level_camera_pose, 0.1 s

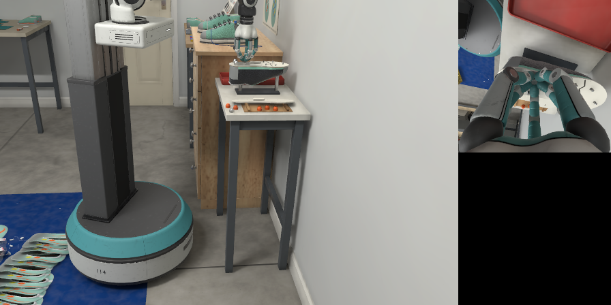R 85 406 1839, 1 100 0, 87 -1 -50, 10, tips 0 -14 146, 13 -4 146, 7 10 144, -8 10 145, -13 -4 144. Camera 1379, 1 43 90, 100 -3 0
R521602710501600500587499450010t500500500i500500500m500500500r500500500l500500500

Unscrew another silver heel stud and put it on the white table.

R521602710500600500600500493000t500503499i495502498m498497499r503496498l504502497
